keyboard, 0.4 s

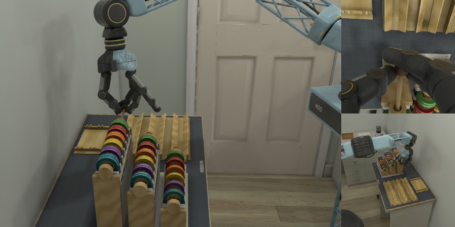R -144 540 1134, 8 98 -17, 100 -9 -2, 11, tips 0 -14 175, 30 -12 170, 0 21 178, -30 106 171. Base. Camera 727, 0 44 90, 100 0 0

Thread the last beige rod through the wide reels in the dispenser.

> s22 x11
